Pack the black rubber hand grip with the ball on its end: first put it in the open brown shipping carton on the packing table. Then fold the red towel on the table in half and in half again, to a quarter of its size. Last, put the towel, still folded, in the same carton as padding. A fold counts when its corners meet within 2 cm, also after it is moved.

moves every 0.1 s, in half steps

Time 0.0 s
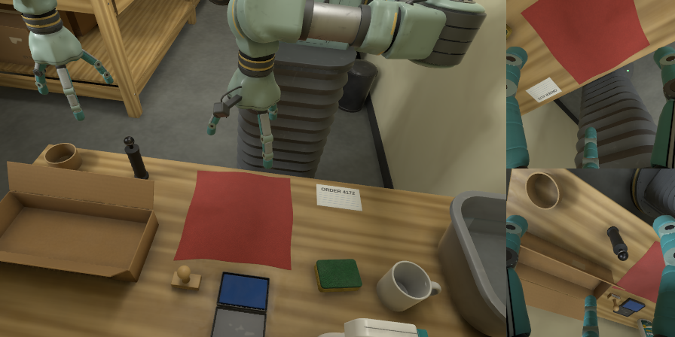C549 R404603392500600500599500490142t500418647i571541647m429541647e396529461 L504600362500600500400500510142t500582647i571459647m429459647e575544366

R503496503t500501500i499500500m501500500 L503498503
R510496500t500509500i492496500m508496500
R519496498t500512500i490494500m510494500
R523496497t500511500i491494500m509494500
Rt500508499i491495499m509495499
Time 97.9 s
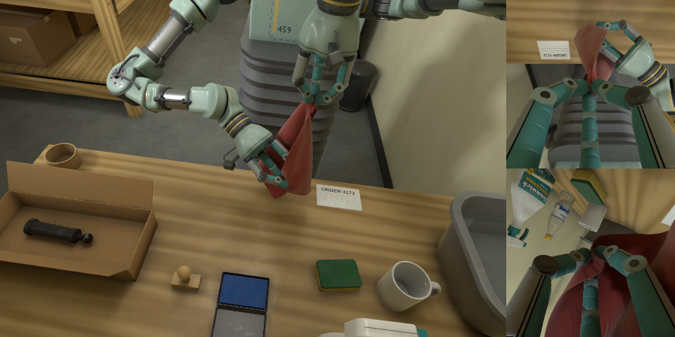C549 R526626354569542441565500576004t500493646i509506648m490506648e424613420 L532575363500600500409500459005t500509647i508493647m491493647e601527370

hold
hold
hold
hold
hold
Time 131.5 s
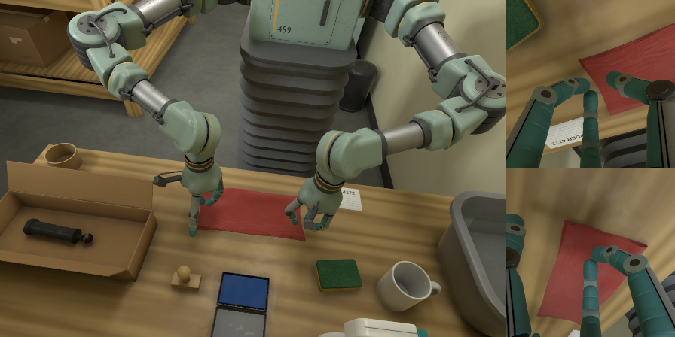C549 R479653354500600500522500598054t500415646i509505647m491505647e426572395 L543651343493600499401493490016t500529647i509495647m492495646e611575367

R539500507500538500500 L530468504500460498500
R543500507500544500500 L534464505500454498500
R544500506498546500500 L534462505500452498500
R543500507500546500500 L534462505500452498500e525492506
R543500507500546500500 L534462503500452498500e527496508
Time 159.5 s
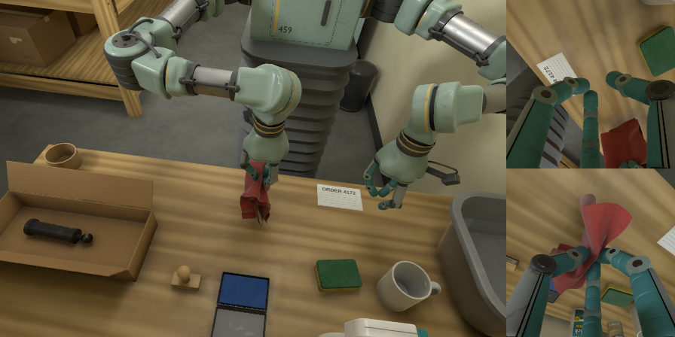C549 R513630359500600500600500495007t500489648i509509647m492509647e447573383 L579627348500600500499500400016t500529647i509495647m492495646e642567380

R512496501
hold
hold
R499498504
hold
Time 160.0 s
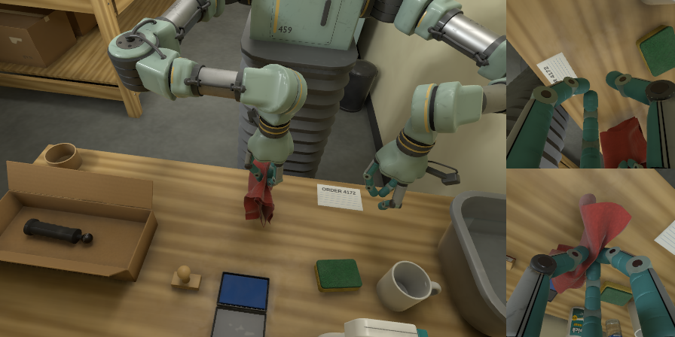C549 R515630358500600500600500495007t500489648i509509647m492509647e449573382 L579627348500600500499500400016t500529647i509495647m492495646e642567380

hold
hold
hold
hold
R497496503
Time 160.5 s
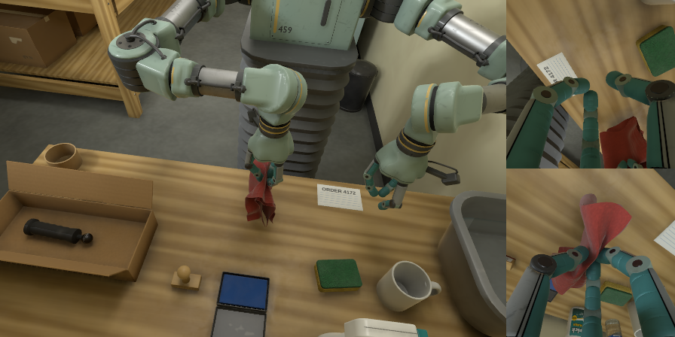C549 R515630359500600500600500495007t500489648i509509647m492509647e449574382 L579627348500600500499500400016t500529647i509495647m492495646e642567380

hold
hold
hold
R498498502
hold
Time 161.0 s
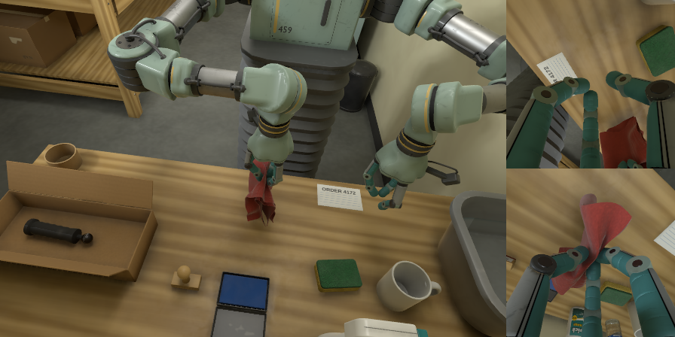C549 R515630359500600500600500495007t500489648i509509647m492509647e449573382 L579627348500600500499500400016t500529647i509495647m492495646e642567380

hold
hold
hold
hold
hold
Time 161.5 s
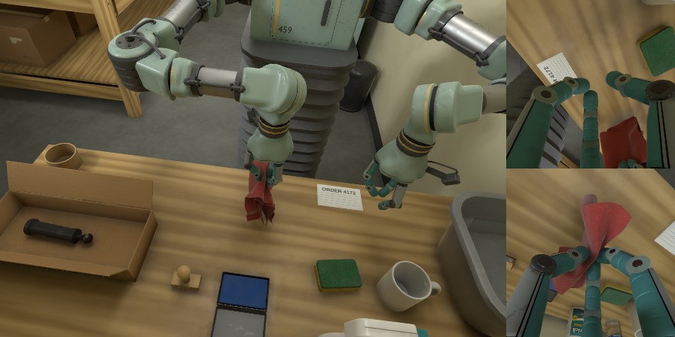C549 R515630358500600500600500495007t500489648i509509647m492509647e449574382 L579627348500600500499500400016t500529647i509495647m492495646e642567380

hold
hold
hold
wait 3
R520496500
R546496498
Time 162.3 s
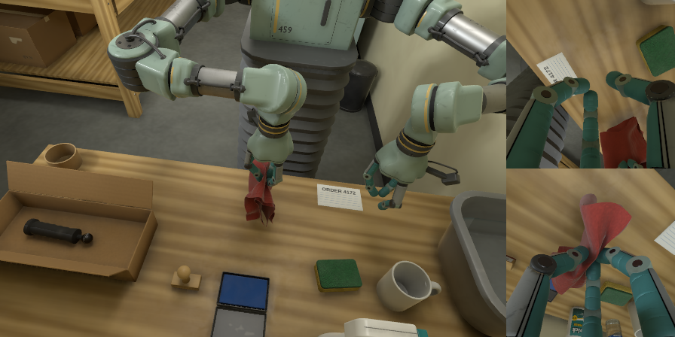C549 R515630358500600500600500495007t500489648i509509647m492509647e449574382 L579627348500600500499500400016t500529647i509495647m492495646e642567380

R581498495
R594506492
R549532499
R480562506
R418582517
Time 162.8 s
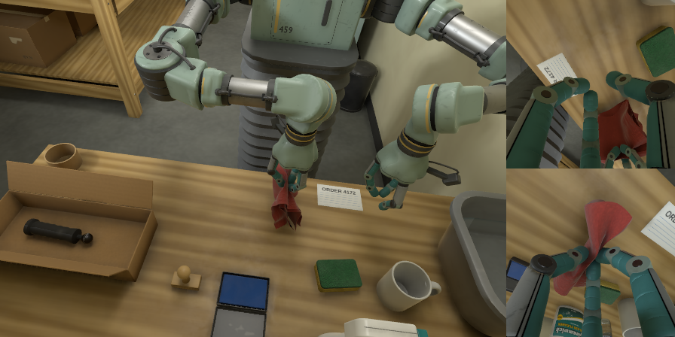C549 R527634357499600501600501495007t500489648i509509647m492509647e460576379 L579627348499600500499500400016t500529647i509495647m492495646e642567379

R388584525
R374566534
R369544539
R364528540
R361522535
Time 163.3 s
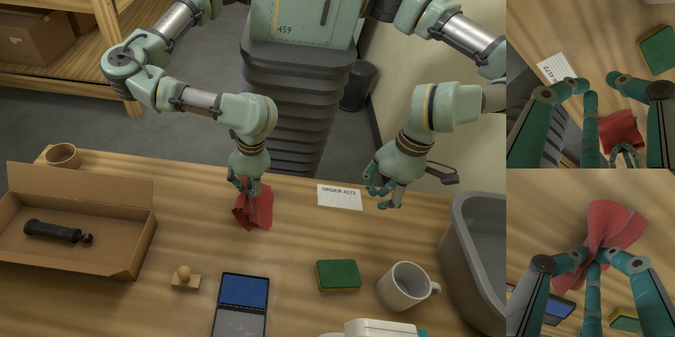C549 R502648363500600500600500495007t500489648i509509647m492509647e437584390 L578627348500600500499500400016t500529647i509495647m492495646e642567380

R363530527
R369540518
R385550512
R402552507
R429546507
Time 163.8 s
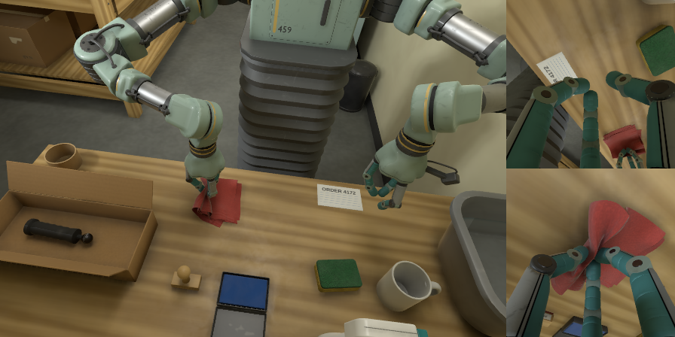C549 R477656366500600500600500495007t500489648i509509647m492509647e419586405 L578627348500600500499500400016t500529647i509495647m492495646e642567380

R452534506
R474518505
hold
hold
hold
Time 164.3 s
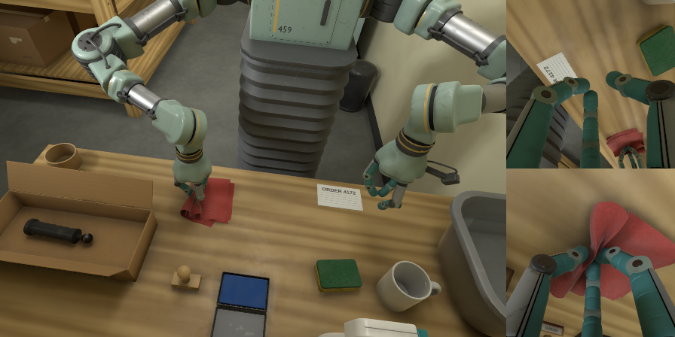C549 R470661367500600500600500495007t500489648i509509647m492509647e416588410 L579627348500600500499500400016t500529647i509495647m492495646e642567379

hold
hold
R502498500
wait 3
Lt500512500
Lt500527501
R502498502 Lt500525502
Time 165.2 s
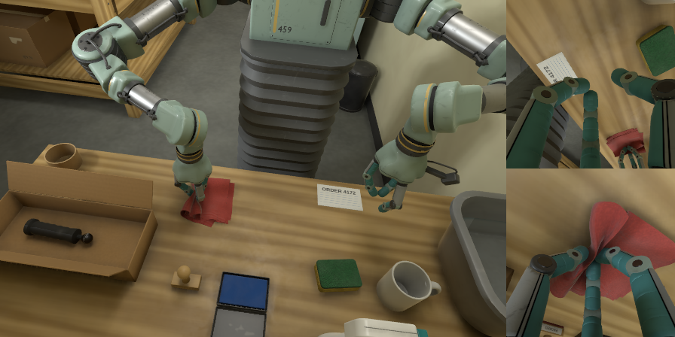C549 R470661367500600500600500495007t500489648i509509647m492509647e416588409 L579627348500600500499500400024t500541647i509495647m492495646e642567379

Lt500517501
Lt500511501
Lt500509501
Lt500508501
Lt500509500
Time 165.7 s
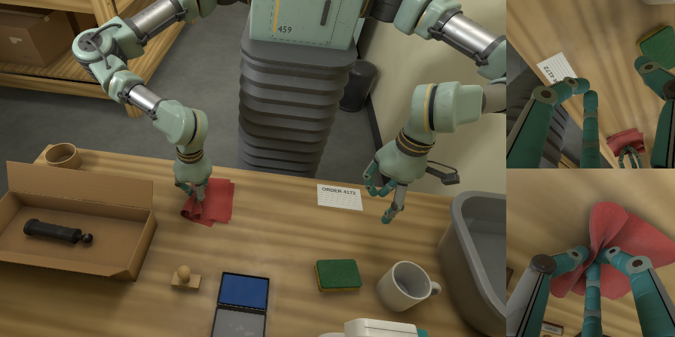C549 R470661367500600500600500495007t500489648i509509647m492509647e416588409 L579627348500600500499500400040t500564649i509495647m492495646e642567379

Lt500509499
Lt500509499
Lt500508499
Lt500508499
Lt500508498
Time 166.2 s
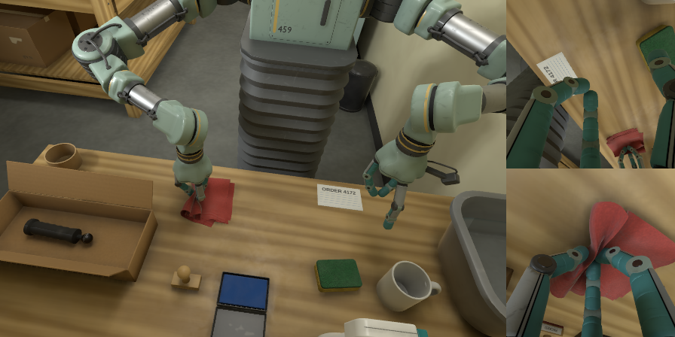C549 R471661367500600500600500495007t500489648i509509647m492509647e416588409 L579627348500600500499500400049t500578648i509495647m492495646e642567379

Lt500507498
L491498502500506500500
L480502500500516500500
L462506496500526500500
L448510493500536498500
